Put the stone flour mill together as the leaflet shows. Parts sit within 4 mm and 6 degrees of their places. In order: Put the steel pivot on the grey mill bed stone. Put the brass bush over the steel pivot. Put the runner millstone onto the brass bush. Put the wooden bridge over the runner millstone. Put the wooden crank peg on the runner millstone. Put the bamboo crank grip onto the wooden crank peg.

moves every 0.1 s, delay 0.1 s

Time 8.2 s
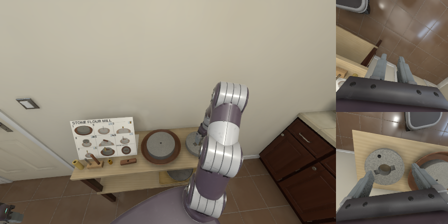C544 R557670361500600499410500457094e548556322 L332682263500600500410500456029e380575256 E475544

B523467431
B521470437
B519474447
B515479457
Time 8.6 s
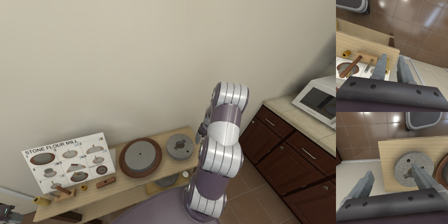C544 R557670360500600499410499457094e544555321 L331681262500600500410500456029e378574250 E475544

B511486469
B506492481
hold
hold
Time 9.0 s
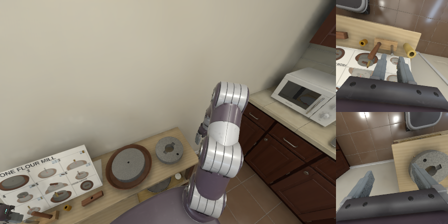C544 R556670360499600499410499457094e544555320 L331681262499600500410499456029e378574250 E475544

hold
hold
hold
hold
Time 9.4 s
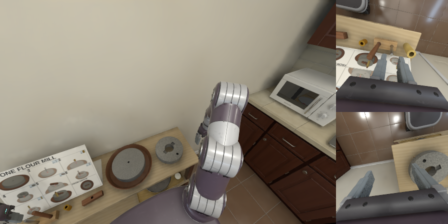C544 R557670361500600499410500457094e545556322 L331682263500600500410500456029e379575252 E475544

hold
hold
hold
hold
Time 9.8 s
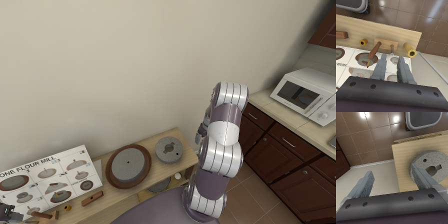C544 R557670361500600499410500457094e544556322 L331681263500600500410500456029e379575251 E475544

E504502
E523510
E554523
E587538
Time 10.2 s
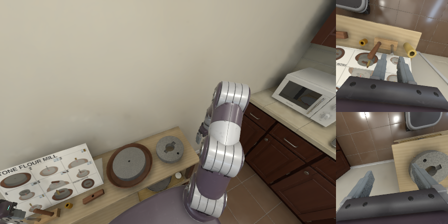C545 R560669360500600499409500459094e547555321 L332681268500600500409500459029e379574255 E476544

E612549
E621553
E612548
E586537
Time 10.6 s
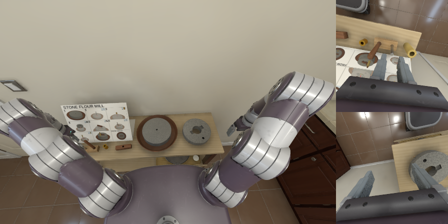C557 R614665319500600500400500507094e584551291 L370677344500600500400500506029e405570311 E504556

hold
hold
hold
hold
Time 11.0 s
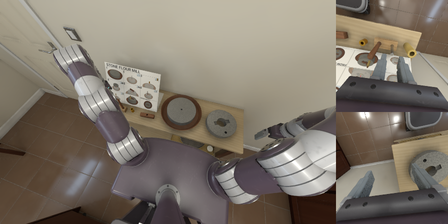C563 R631664293499600500404500529094e596549272 L399675373500600500404500529029e426569332 E517562

hold
hold
hold
L500513501
L500528504
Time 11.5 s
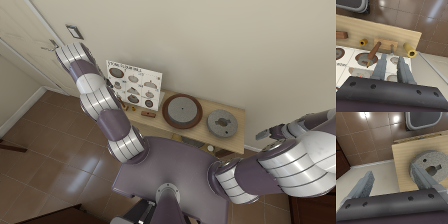C563 R631663292499600500405500530094e596549271 L400676374500600500404500529029e427568333 E517562

L500537505
L500538503500500500500
L500532500
L500522499
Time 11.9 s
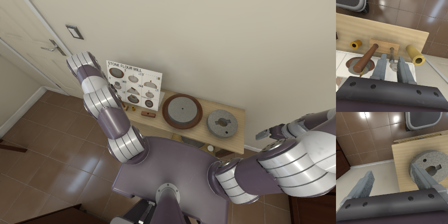C563 R632663291499600500405500530094e596549271 L400693375500600499404501529029e424582338 E517562

L500510499
hold
L500499499
L500499499500500500471
hold
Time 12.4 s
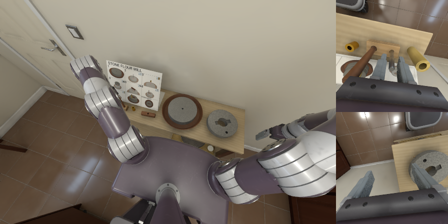C563 R631663292499600500405500530094e596549271 L400696376500600500404500529029e423585339 E517562

hold
hold
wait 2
L501488499
L501475498
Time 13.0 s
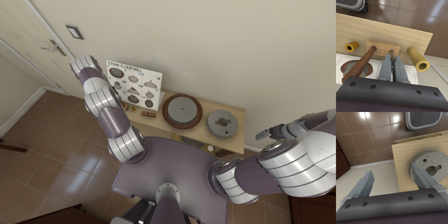C563 R632663291499600500405500530094e596549271 L400696375500600500404500529011e424583338 E517562

L500464496
L500459492
L502464478
L505474465
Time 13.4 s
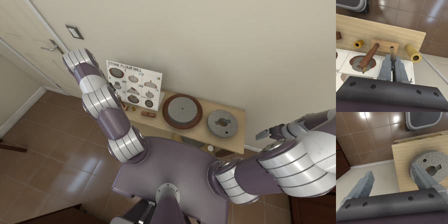C563 R632663291499600500405500530094e596549271 L400683374500600500404500530011e425574335 E517562

L519487464
L534495471
L546499484
L553500495
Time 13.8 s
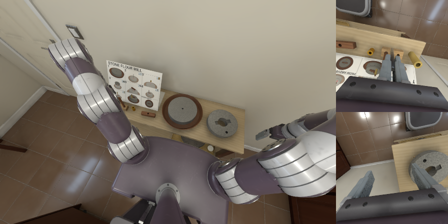C563 R632663292500600500405500530094e596549272 L408676361500600500404500529011e430561328 E517562

L557500499
L557500500
L557500501
L557500501
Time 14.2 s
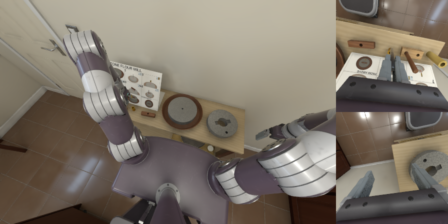C563 R631664292499600500405500530094e596549271 L434676360499600500404499529011e447557331 E517562

L557500501
L557500501
L557501501
L558501501
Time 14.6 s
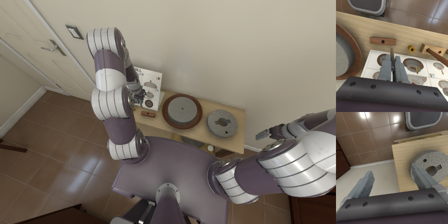C563 R631664292499600500405500530094e596549271 L459677361499600500404499529011e463556332 E517562

L558500501
L556500501
L556500501
L557500502
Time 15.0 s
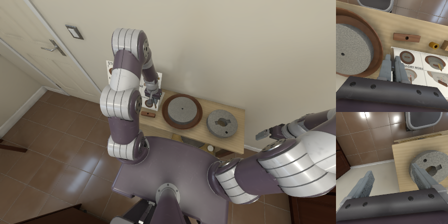C563 R631664291499600500405500530094e595549271 L480677362499600500404499529011e475557332 E517562

L557500502
L557501501
L556501501
L555500502
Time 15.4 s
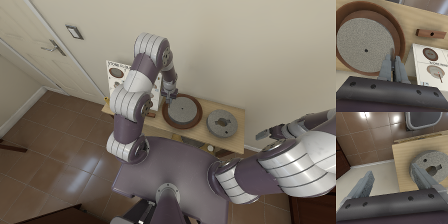C563 R631664291499600500405500530094e595549271 L505678363499600500404499529011e490561331 E517562

L547500501
L535500500
L520500500
hold
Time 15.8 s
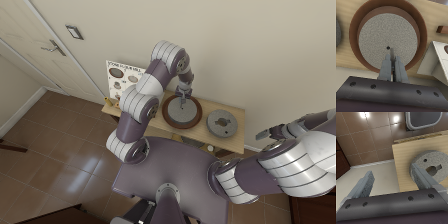C563 R631664291499600500405499530094e595549271 L525678363500600500404500530011e501566329 E517562

hold
hold
hold
hold
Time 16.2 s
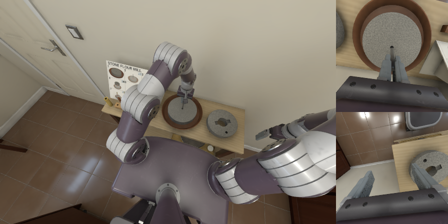C563 R631664291499600500405499530094e595549271 L526678363500600500404500529011e501566329 E517562

L499499500
hold
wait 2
L499507500
L499514500
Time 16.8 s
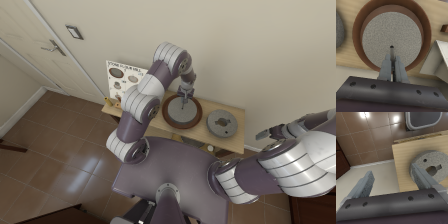C563 R631664291499600500405499530094e595549271 L526678364500600500404500529011e501566329 E517562

L498513499
L499507499
L499505499
L498505500
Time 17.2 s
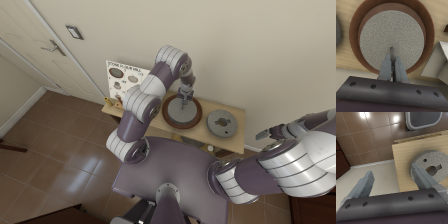C563 R631664291499600500405499530094e595549271 L526684364500600500404500529011e503570331 E517562

L498503500
hold
L499499500501500501500
hold
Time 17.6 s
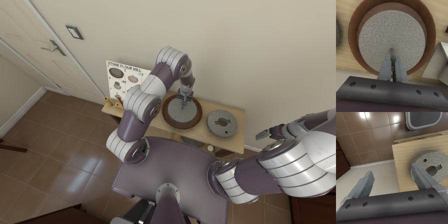C563 R631664292499600500405499530094e595549271 L526685364501600499404501529011e503571331 E517562

hold
L498506500
L498514500
L498516500
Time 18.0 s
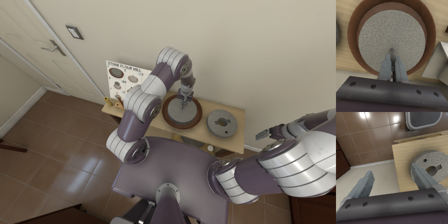C563 R631664292499600500405499530094e595549272 L526686364500600500404500529011e503572332 E517562

L498513500
L498508500
L498504500501500500513
hold
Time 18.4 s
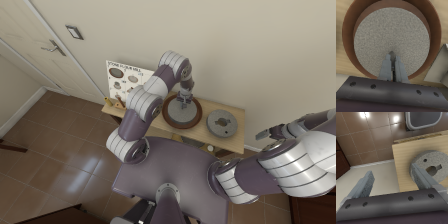C563 R631664292499600500405499530094e595549271 L526692364500600500404500529011e504576333 E517562

L499500499500500500500
hold
L499499499
hold
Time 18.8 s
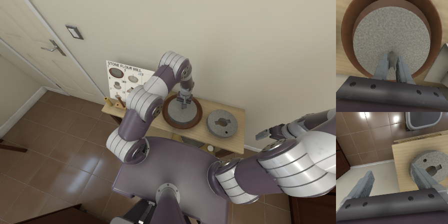C563 R631664291499600500405499530094e595549271 L526692364500600500404500529024e505577333 E517562

hold
hold
hold
L499486499
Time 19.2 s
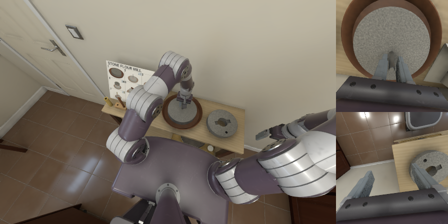C563 R631664291499600500405499530094e595549271 L526692364500600500404500529024e504577333 E517562

L498473499
L495466500
L489466500500500500514
L476480501
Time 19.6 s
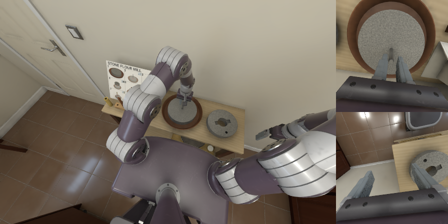C563 R631664291499600500405499530094e595549271 L525681364500600500404500529025e500567330 E517562

L461498502
L452510502
L449513502
L448513502
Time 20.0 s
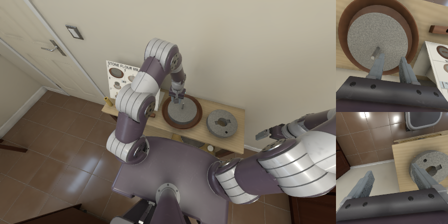C563 R631664292499600500405499530094e595549271 L508681365500600500404500529038e490565333 E517562

L447514502
L448514502
Re499500500 L448514502e470507516
L447515502
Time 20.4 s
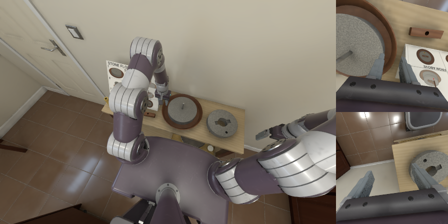C563 R631664291499600500405499530094e595549271 L486687366501600500404501529038e477567339 E517562

L448515502
L448514502
L447514502
L447514502
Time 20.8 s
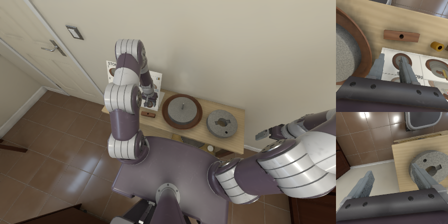C563 R631664291499600500405499530094e596550271 L464694367501600500404501529038e461572343 E517562

L448514502
L448515503
L449514503
L458511502
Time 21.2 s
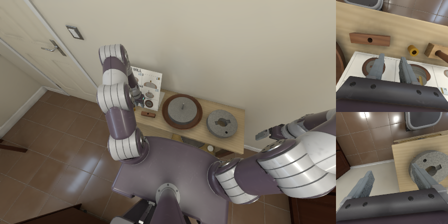C563 R631664291499600500405499530094e596550271 L444700368501600500404501530038e449577344 E517562

L468508502
L482505501
hold
hold
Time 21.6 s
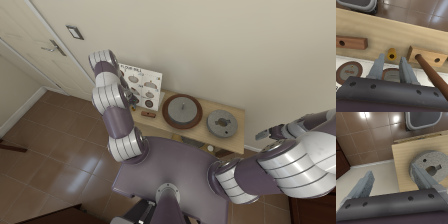C563 R632664291499600500405500530094e596550271 L431704369500600500404500529038e440582344 E517562

hold
L500499499
hold
L500506499
